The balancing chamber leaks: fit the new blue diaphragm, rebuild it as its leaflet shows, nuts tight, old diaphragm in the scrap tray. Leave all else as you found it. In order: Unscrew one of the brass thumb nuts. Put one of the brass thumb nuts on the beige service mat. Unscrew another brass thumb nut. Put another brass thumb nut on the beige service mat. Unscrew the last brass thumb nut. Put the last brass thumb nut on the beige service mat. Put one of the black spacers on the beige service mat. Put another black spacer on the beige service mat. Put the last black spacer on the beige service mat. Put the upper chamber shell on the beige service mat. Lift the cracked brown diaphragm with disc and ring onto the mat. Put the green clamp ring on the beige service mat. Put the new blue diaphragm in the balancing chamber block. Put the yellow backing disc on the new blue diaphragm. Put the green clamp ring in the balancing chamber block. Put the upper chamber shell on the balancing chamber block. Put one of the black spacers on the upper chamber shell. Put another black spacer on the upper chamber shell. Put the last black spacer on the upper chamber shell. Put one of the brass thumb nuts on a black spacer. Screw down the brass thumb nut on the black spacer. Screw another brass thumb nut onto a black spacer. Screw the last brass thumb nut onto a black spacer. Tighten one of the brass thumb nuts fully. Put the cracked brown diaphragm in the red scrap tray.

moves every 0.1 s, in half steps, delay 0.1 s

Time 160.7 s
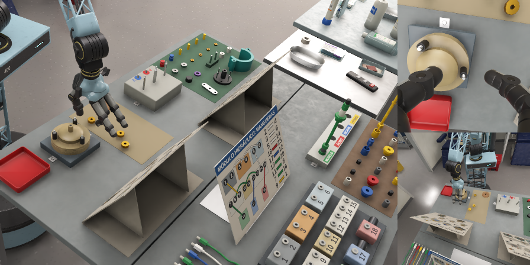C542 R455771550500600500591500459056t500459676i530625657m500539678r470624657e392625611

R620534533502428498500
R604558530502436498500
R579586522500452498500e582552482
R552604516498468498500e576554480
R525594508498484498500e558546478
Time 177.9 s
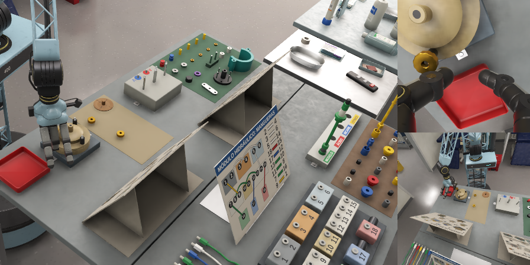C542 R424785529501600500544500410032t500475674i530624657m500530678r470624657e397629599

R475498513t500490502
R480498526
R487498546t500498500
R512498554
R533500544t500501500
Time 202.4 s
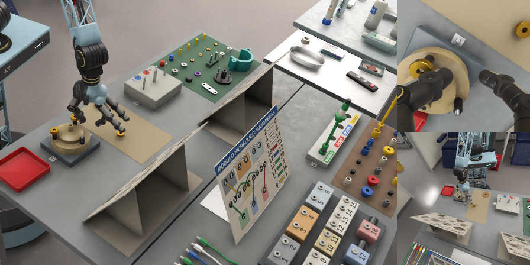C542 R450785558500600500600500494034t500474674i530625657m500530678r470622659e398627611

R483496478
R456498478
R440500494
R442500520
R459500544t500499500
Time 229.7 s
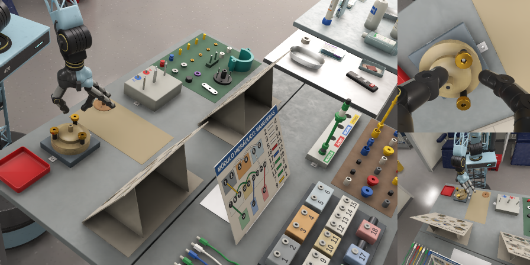C542 R437775561500600500589500545040t500467675i530624658m500530678r470624657e379620613

R500552502
R502546500
R498528500
hold
hold
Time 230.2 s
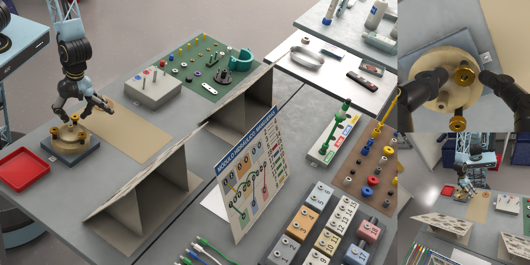C542 R437785561499600500586501550040t500467675i530623658m500530678r470625656e388623611

hold
R500502500t500501500
R500502502t500504500m500496500
hold
Rt500504500
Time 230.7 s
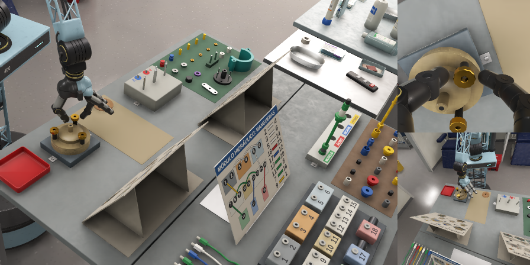C542 R437785562499600500586501550036t500469675i530623658m500529678r470625656e388623610

Rt500504500m500496500
R500500500500504500500t500504501m500496501
R500500500500524498500t500504501
R500500500500546498500t500504500m500501500
R500500500500556500500t500506498i500501499m500490497r500499501
R502500500500554500500t500519492i500498502m500468486r500494505
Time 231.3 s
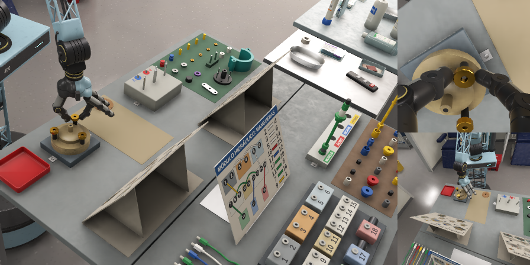C542 R437785562500600500594500534028t500474676i530623658m500525679r470625656e389623611

R502500500500534500500t500531485i500494505m500452473r500493506
Rt500535482i500491507m500449468r500493506
Rt500536481i500491507m500449468r500492506
Rt500535482i500494505r500492506
Ri500497502r500492506
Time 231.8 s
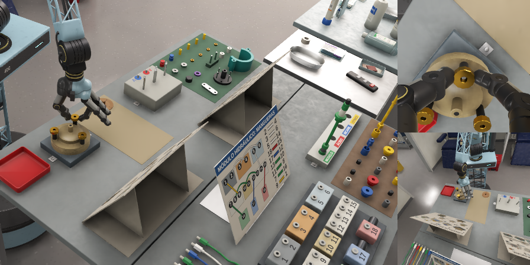C542 R437786562500600500600500509022t500477675i530612668m500522677r470617663e390623613

R500498500500502500500r500492505
R500496500t500519493m500471488r500498501
Rt500500499i500501499m500499500r500504497
R500496500t500499500m500500501
Rm500500499
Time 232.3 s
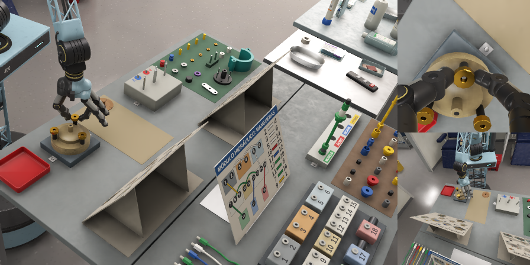C542 R437785562500600500600500509024t500476675i530609670m500523678r470609668e390623613

Rt500500499m500500499
Rm500500499
R500484500t500496500i500501499m500504500r500501499
R500458500t500493500i500508494m500506500r500506496
R506450520500504500500t500492501i500511492m500506500r500508494
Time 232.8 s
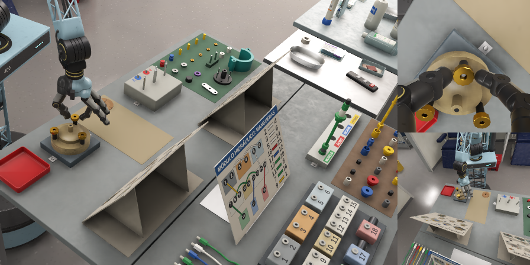C542 R437783562500600500600500509031t500472675i530610668m500526678r470614666e389623613

R517466553500510500500t500495500i500512491m500503500r500508494
R529496587502516502500t500499500i500508494r500505496e491496539
R535524607502520502500i500504496r500505496e519506543
R540542614500520500500i500502498r500503497e535512545
R541546616500520498500i500503497
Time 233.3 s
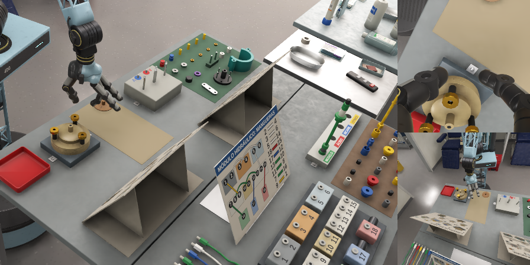C542 R443780581499600500600501496040t500467675i530622660m500530678r470624658e383621622

R537546615502520498500i500505496r500502498
R538548613502522500500
R533548596502518500500i500503497
R523544569500512498500
R512530538500508498500
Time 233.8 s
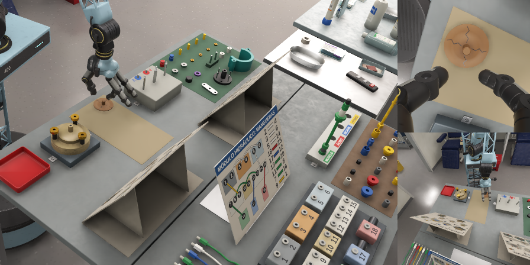C542 R453793609499600500598501478040t500467675i530625657m500530678r470623659e395626635

R505512515
R502502502502500498500
hold
hold
R502516500t500502500m500497500r500502498
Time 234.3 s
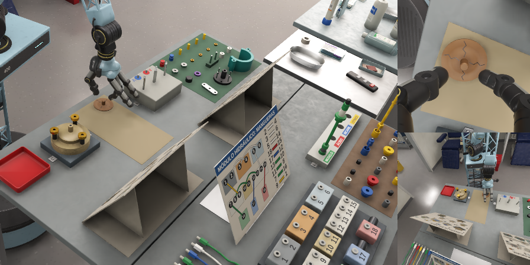C542 R454796612500600500597500476040t500467675i530625657m500530678r470623659e399628637

R502532500t500504500m500496500
R502538498m500496500
R500534498t500504500m500496500
R500520500t500504500m500496500
Rm500496500
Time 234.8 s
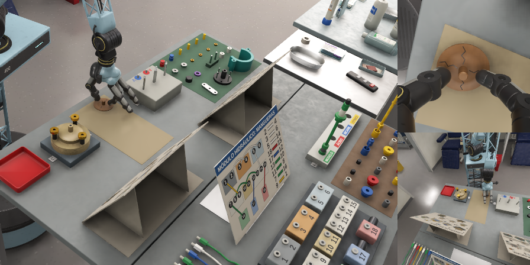C542 R455804612500600500597500476031t500471675i530625657m500526678r470622659e406632636

Rt500504500m500496500
Rm500496500
Rt500504500m500496500
Rm500496500
Rt500504500m500496500
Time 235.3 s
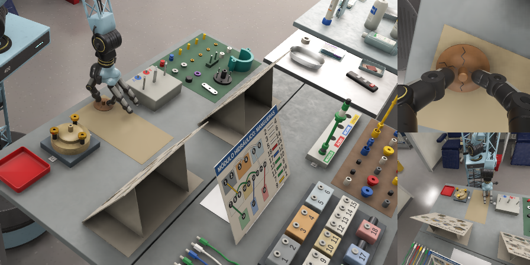C542 R455804612500600500597500476020t500476675i530625657m500520678r470622659e407632636

Rm500496500
Rt500504500m500496500
Rm500496500
Rt500503500m500496500
Rt500501500i500499501m500497499r500502498
R500496500t500505498i500495505m500490496r500499500
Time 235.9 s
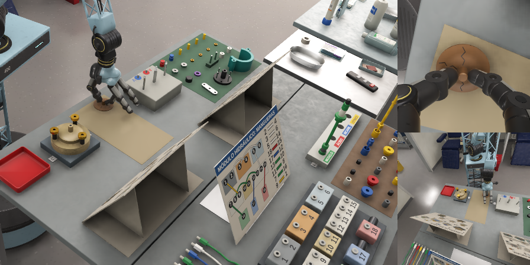C542 R455804612500600500597500476011t500480676i530625657m500515678r470622659e406632636

R500476500t500510496i500493506m500483492r500496504e479490510
R498450498t500511496i500493506m500483492r500493506e454476512
R494418488t500512496i500492506m500483493r500493505e424462501
R487398475500502500500i500492506m500483493r500493505e404454488
R475402449500506500500i500492506r500493505
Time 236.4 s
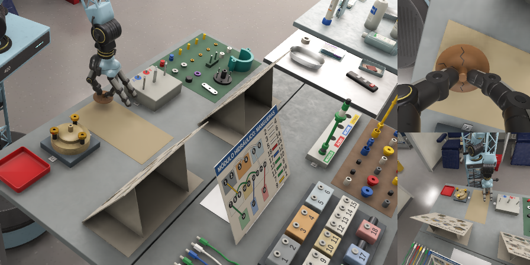C542 R454791611500600500597500475008t500482675i530616664m500513677r470613667e397627637

R464420426500508502500i500492505m500482492r500493505
R454448405500508502500i500492505
R448472394500510502500i500493504r500498501
R445490391500510502500i500493504r500501499
R445498389500510502500
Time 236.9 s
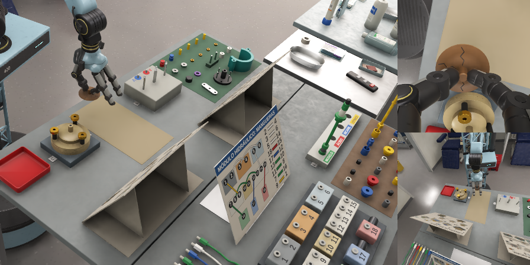C542 R443775588501600501595500468008t500482675i530604672m500514678r470605672e377619627

R446500387498510502500i500495503
R446500387498512502500
R445500389498510502500e520506476
R445500389498510502500
R445500389498510502500
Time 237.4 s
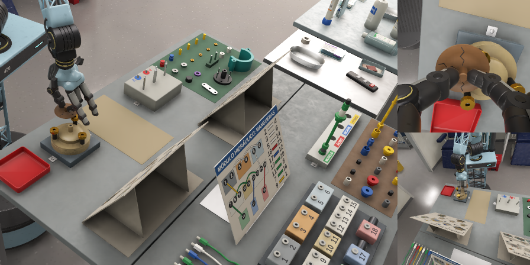C542 R428775559500600501591500459008t500482675i530599675m500514678r470603673e378619618

R443502389498510502500
R445502389498510500500
R447502391498512500500e539520454
R447510391498510502500e554528453
R449524398498510502500e557534441
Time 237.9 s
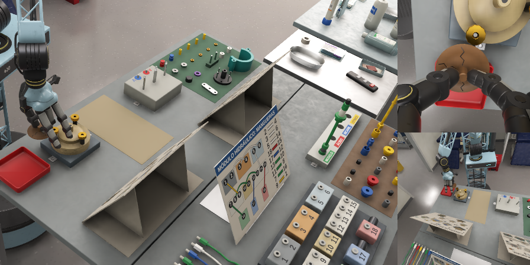C542 R413775529501600501587500450008t500482675i530598675m500514678r470603673e386622607

R458548413498508502500
R465570430498506500500
R477572456498504500500
R488560481
R497534497
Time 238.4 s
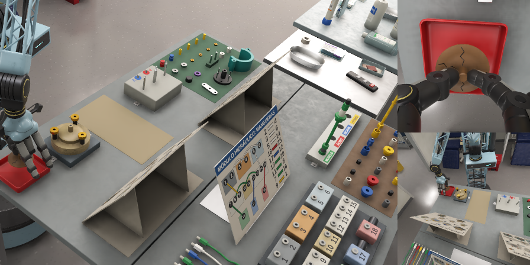C542 R404790511500600501584501445008t500482675i530598675m500514678r470603673e399633587

hold
R502502502
hold
hold
hold
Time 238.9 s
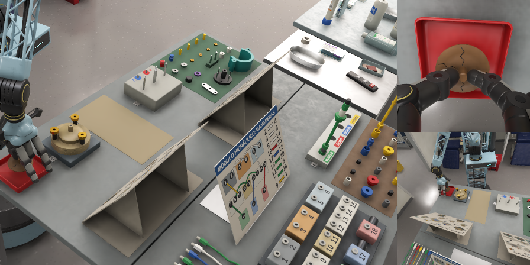C542 R404793511500600500584500446008t500482675i530598675m500514678r470603673e401635584

R500514500
R500530500
R500536498
R500532500
R500528502
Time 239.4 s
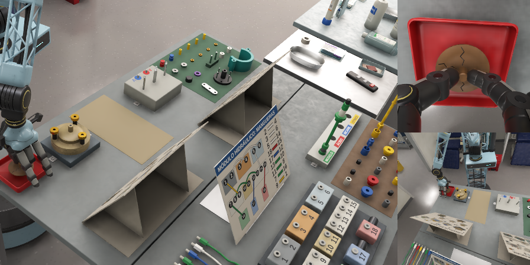C542 R404799511500600500584500446008t500482675i530598675m500514678r470603673e403637581

R500526500
R500516500
hold
hold
hold
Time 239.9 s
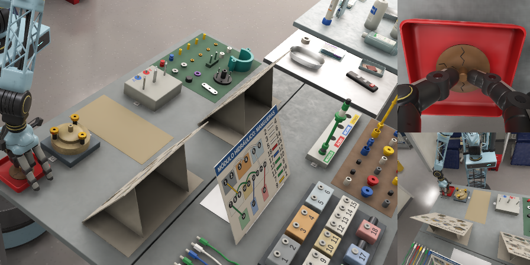C542 R404804511500600500584500446008t500482675i530598675m500513677r470603673e404640577

R500500500t500505498m500491497r500503499
Rt500501500m500499500r500501500
Rt500499500m500501500
hold
R500500500t500499500m500500499
R500496500t500499500i500502499m500501500r500502499
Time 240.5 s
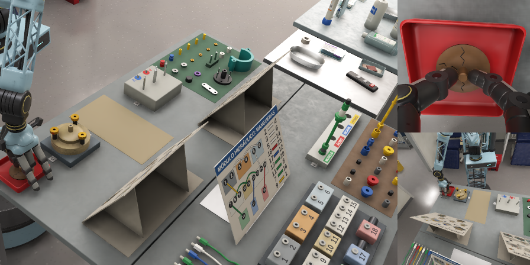C542 R404803511500600500584500446012t500480676i530598675m500515678r470603674e404640577

R500472500t500495500i500505497m500506500r500505497e499490524
R500440500t500489500i500514491m500512500r500509494
R500406502t500488500i500515491m500513500r500515489
R498384500t500487500i500515489m500512500r500511492
R500372500t500488500i500513490m500511500r500507495
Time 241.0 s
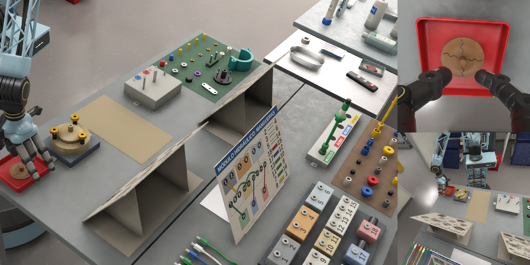C542 R404788511501600500584499446033t500470676i530612667m500527678r470612667e400634586

R500368502t500488500i500510492m500511500r500505496e439454570
R494370509i500507494m500509500r500505495
R490380518t500495500r500506495
R481414529r500507494
R475454535
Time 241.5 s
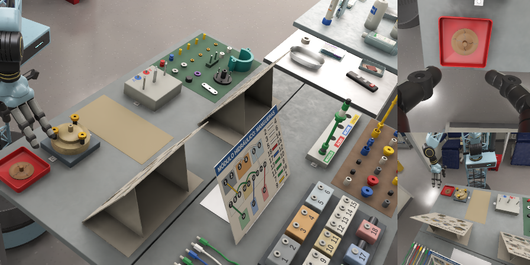C542 R402755513501600499584499446059t500458676i530621660m500540678r470622660e380621604

R484484525i500503497
Ri500503497
R502500502i500503497
Ri500503497
Ri500506494
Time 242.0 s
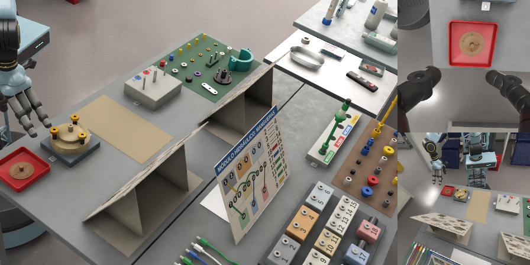C542 R400751518500600500584500446060t500458676i530618663m500540678r470625657e369617609

hold
hold
hold
hold
hold
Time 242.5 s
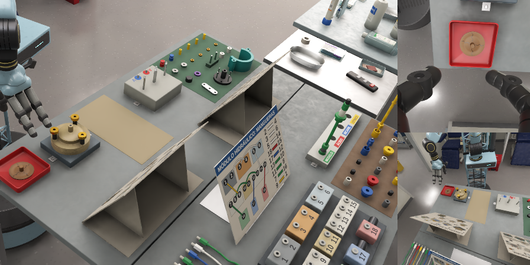C542 R399751518500600500584500446060t500458676i530619662m500540678r470625657e369617609

hold
hold
hold
hold
hold
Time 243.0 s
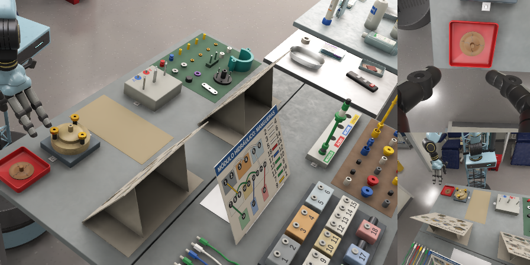C542 R399751518500600500584500446060t500458676i530619662m500540678r470625657e369617609

done
